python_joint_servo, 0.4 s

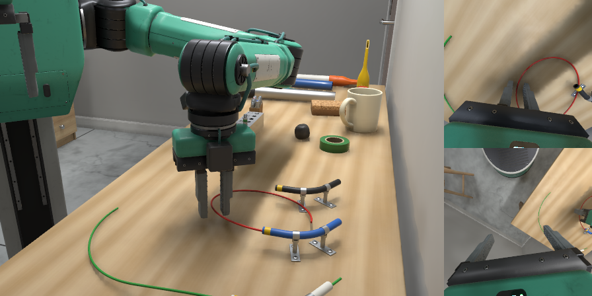R joints 96 18 -71 89 -84 110 -107, 577 -28 1042, 0 0 -100, 0 100 0, 110. L joints 75 45 -72 97 80 -98 37, 617 251 844, 0 -1 -100, 21 98 -1, 22. Torso joints 514. Camera 1121 17 1153, -84 41 -36, 44 90 0
right.servo_j([1.679, 0.312, -1.247, 1.556, -1.469, 1.927, -1.863])
right.gripper.move(0.110)
left.servo_j([1.310, 0.778, -1.253, 1.684, 1.399, -1.714, 0.653])
left.gripper.move(0.022)
torso.move(0.514)

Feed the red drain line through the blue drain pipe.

left.servo_j([1.309, 0.783, -1.254, 1.693, 1.402, -1.717, 0.614])
left.gripper.move(0.000)
